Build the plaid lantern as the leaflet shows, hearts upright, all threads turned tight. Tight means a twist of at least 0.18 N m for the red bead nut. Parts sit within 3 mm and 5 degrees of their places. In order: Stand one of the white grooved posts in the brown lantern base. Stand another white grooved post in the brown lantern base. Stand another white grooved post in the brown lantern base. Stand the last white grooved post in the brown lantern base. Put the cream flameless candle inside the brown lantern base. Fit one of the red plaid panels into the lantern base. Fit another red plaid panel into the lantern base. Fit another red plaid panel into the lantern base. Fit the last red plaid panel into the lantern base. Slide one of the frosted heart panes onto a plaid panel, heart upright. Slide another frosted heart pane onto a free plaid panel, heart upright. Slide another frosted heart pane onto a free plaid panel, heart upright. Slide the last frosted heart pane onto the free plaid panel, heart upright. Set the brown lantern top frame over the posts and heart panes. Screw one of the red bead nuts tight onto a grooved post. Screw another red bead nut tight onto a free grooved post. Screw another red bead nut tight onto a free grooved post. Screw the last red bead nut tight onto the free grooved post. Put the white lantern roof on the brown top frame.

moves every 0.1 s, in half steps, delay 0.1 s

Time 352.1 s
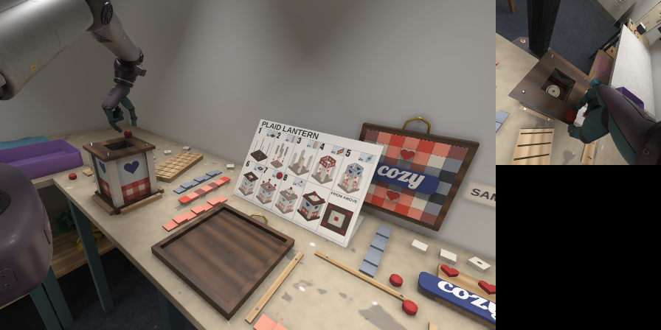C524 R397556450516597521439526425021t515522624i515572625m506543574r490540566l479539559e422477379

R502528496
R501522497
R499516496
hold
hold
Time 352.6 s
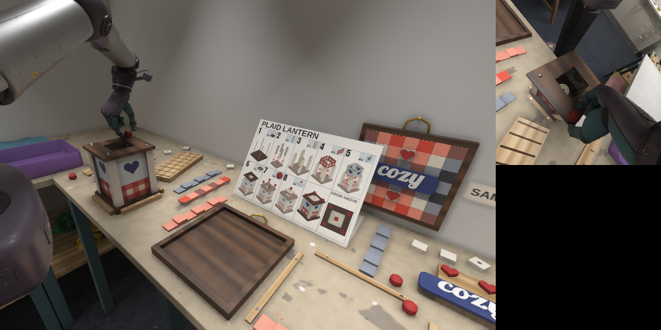C524 R397561450510597524462526411021t515522624i515572625m506543574r490540566l479539559e419481381

R501502497
hold
Ri500501501
hold
Ri499501501
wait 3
R501504497t500505500i500495500
R501506497
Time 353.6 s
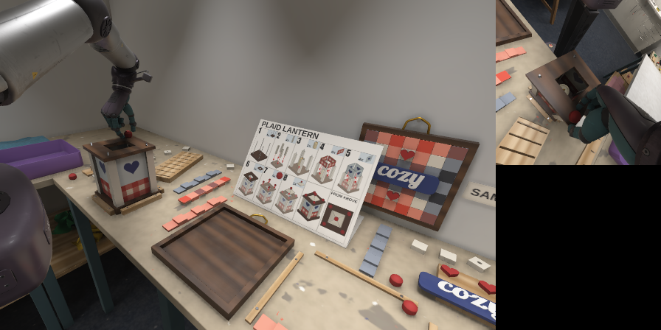C524 R397561450510597524462526411020t515521624i515571625m506543574r490540566l479539559e419482381

Rt500505500i500494500
Rt500504500i500496500
Rt500504499i500496499
R502504499500504500500t501517495i502484495m500501498r500500498l500500498
R502504499500522500500t503530489i505472488m500500497r500500497
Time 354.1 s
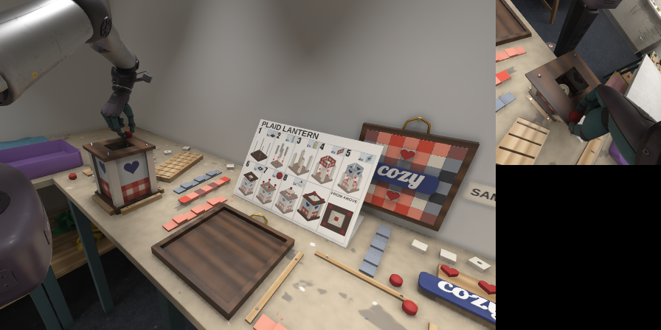C524 R397562450510597524462526411012t515526625i515565625m506543574r490540566l479539559e419482381

R499502498500546500500t504534485i506468484m500500497l501500497
R497502499502582499500t504535485i506467484m500500497r500500497
R498500501502612499500i505468485m500500497r500500497l501501498
R498500501503632501500t506533486i505470486m500500497l500500498
R499500503501640502500t507530488i504473488m500500497r500500497l500500498
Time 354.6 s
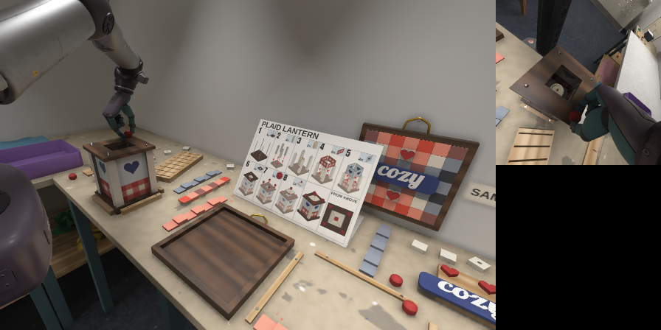C524 R397562450518597518433526430009t513529624i517562624m506543569r490540562l479540556e422480380

R501502504501642502500t507526491i504476491m500500497l500500498
R501502504501644502500t505522493i503480493m500500497r500501497l500501498
R502502503500644500500t505519494i501482494m500500497l500501498e480434458
R504502499500644500500t507520494i498481493m500501498r500501498l500501498
R506502501500644500500t507519494i502483494r500501499
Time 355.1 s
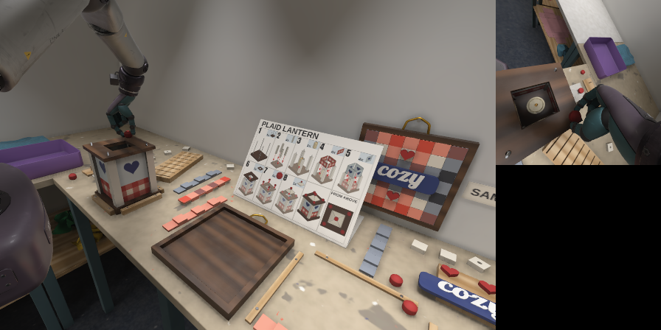C524 R397562450526597495405526516010t513528624i517563625m506543564r490541558l478541552e425468373

R507502500503640501500t506518495i501485495m500501499r500501499l500501499
R507500500503622501500t506517495r500501499
R506500498503596501500t505517495r500501499
R505500497502562499500i502486495r500502499
Rt503519494i503484494
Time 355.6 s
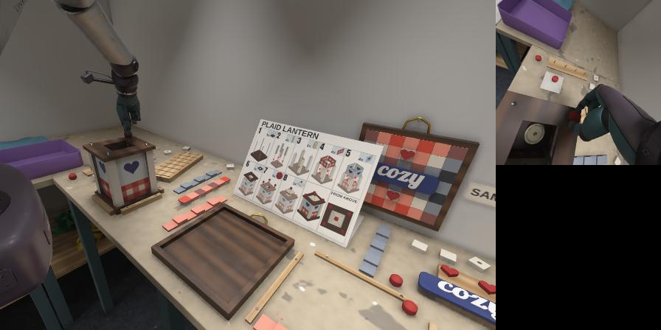C524 R397562451512597477452526584011t516528624i515563625m506545563r490542556l478542551e413458366

Rt503521494i503482494
R499500496500504500500t503524492i504477492
R499500496t504528489i505473489
Ri504474489
Rt501514496i502486496
